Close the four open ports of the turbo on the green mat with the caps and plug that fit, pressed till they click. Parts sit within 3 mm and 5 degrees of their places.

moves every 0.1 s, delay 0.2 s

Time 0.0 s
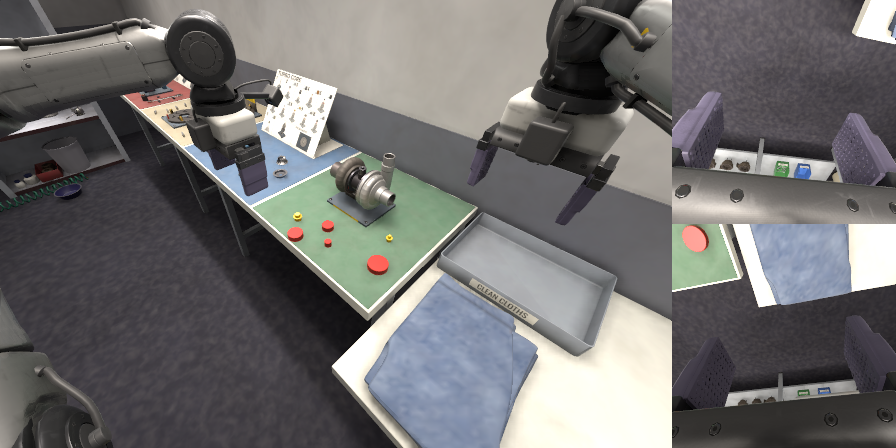C543 R555551318500600500569500428094e553526239 L458563346500600500569500428094e384530315 E546543

hold
E490502
E466507
E432513
E399520
E376524
E369525
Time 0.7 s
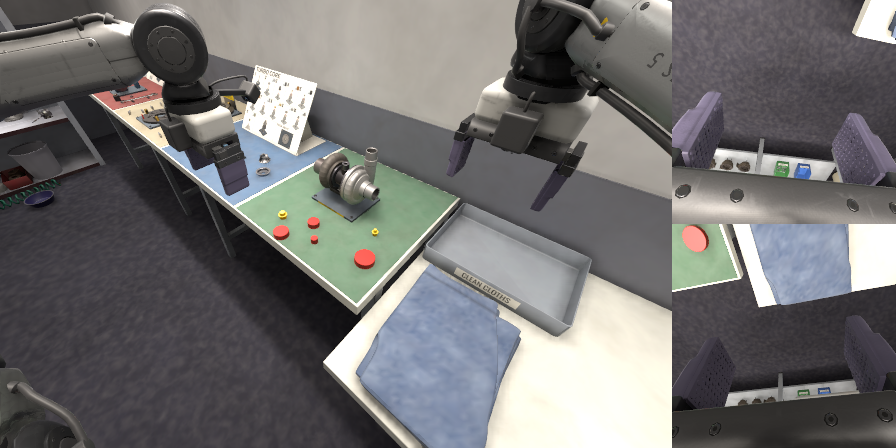C544 R546551323500600500576500435094e552526245 L446562342500600500576500435094e376529303 E540544

E380523
E408518
hold
hold
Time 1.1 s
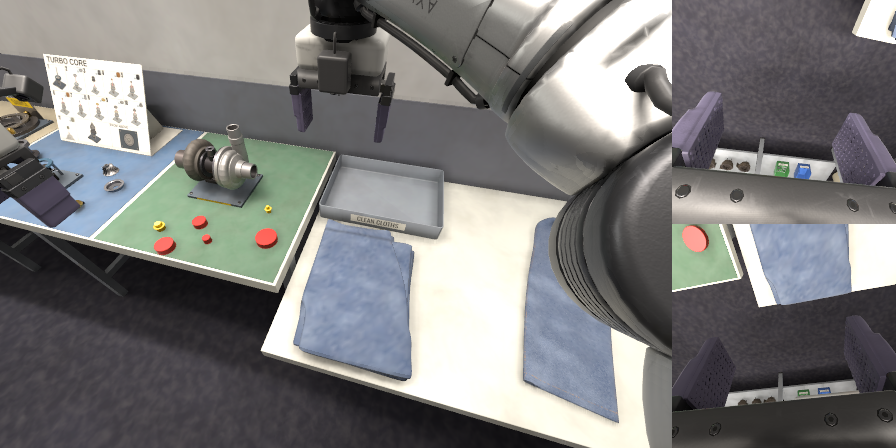C550 R494549336500600500598500481094e537524270 L398560303500600500598500481094e355527235 E511550

hold
hold
hold
hold
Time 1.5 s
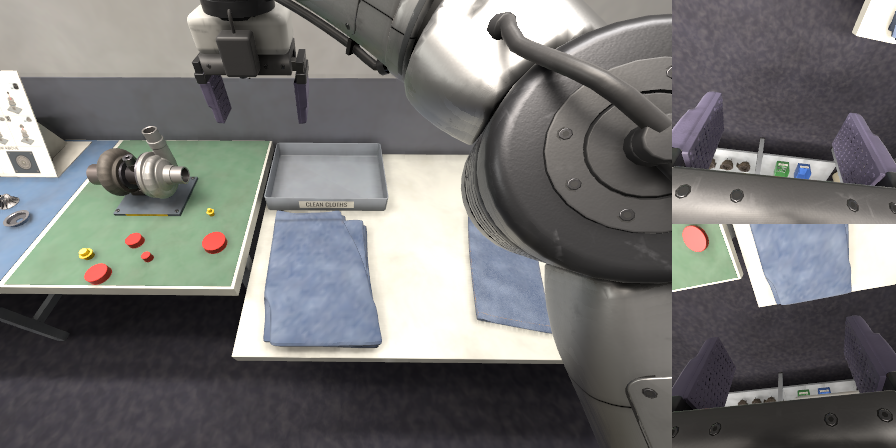C552 R474548333500600500600500500094e529523277 L386560284500600500600500500094e357527208 E500552

hold
B500501500
B500505503
B500511507
B500520512
B500528517
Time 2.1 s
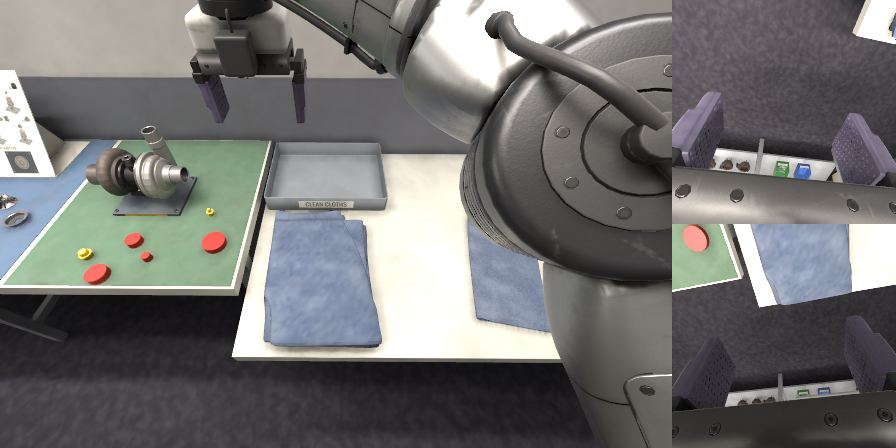C552 R474548333500600500600500500094e529523277 L386560283500600500600500500094e357527208 E500552

B501536521
B502542525
B502549529
B503555533
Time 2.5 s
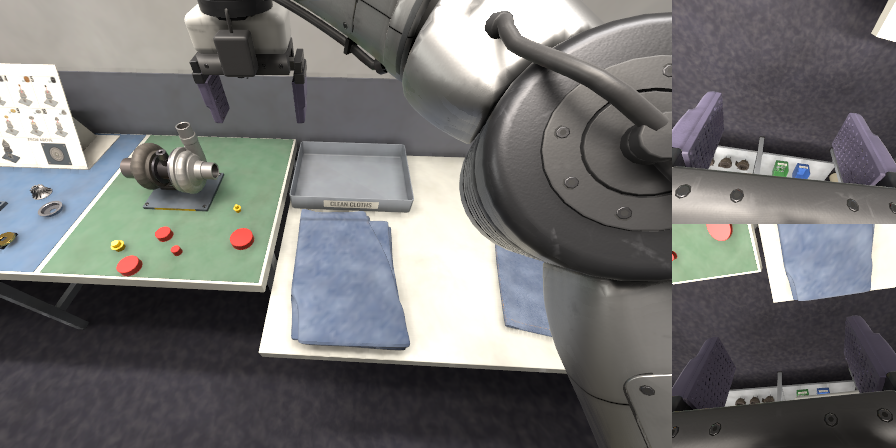C552 R474548333500600500600500500094e532523277 L386560283500600500600500500094e359526209 E500552

B505560536
B508564538
B510568540
B512571542
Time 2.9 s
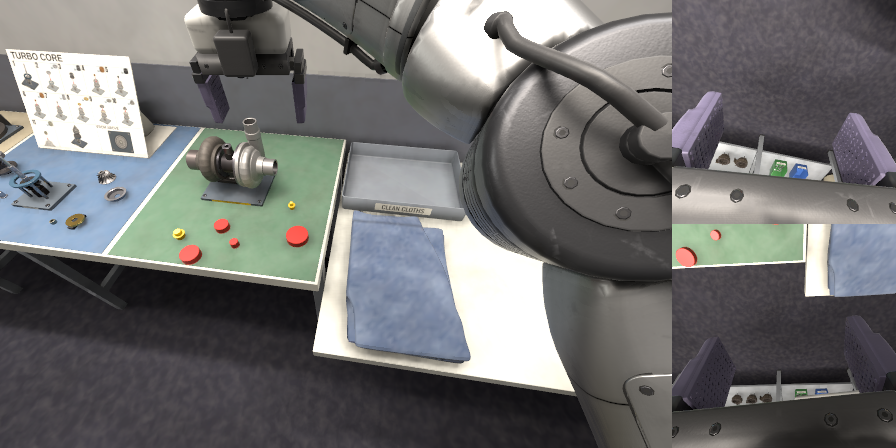C552 R474548333500600500600500500094e534523276 L386560283500600500600500500094e361527209 E500552

B514574544
B517574545
B519574545
B521572544
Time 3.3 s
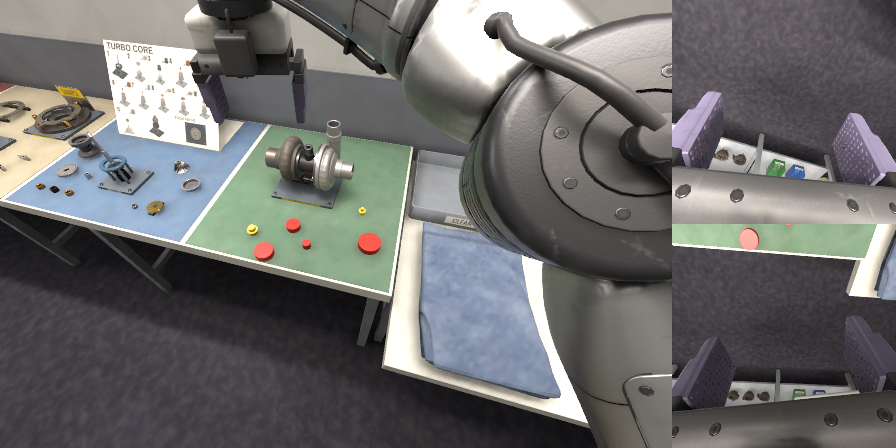C552 R474548333500600500600500500094e529523277 L386560283500600500600500500094e357527208 E500552

B524570543
B525567541
B525564540
B525559537
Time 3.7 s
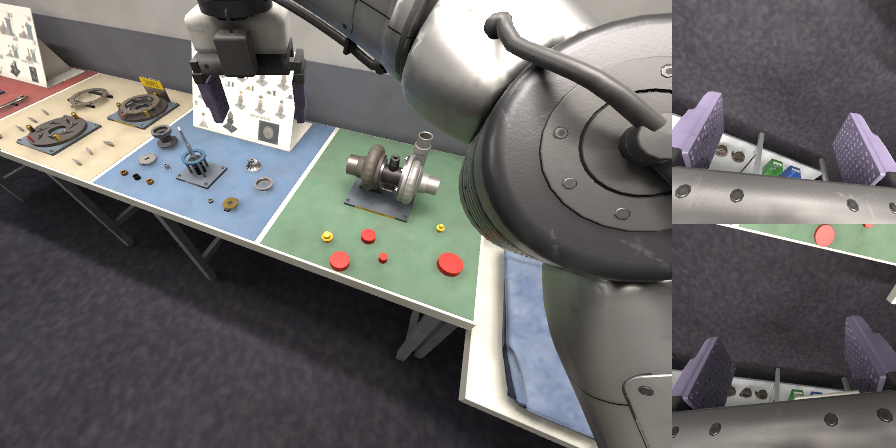C552 R474548333500600500600500500094e534523275 L386560283500600500600500500094e361527209 E500552

B525553535
B524547531
B522541528
B520535524
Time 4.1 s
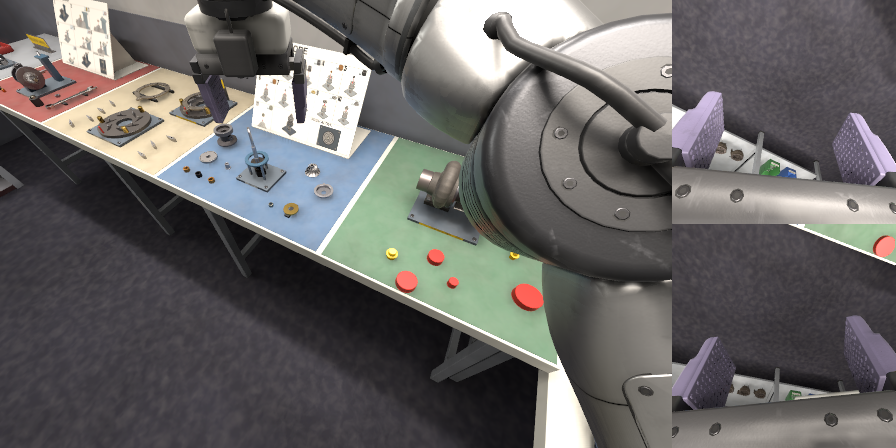C552 R474548333500600500600500500094e533523275 L386560283500600500600500500094e360527208 E500552

B517528520
B513521515
B509515510
B505508506
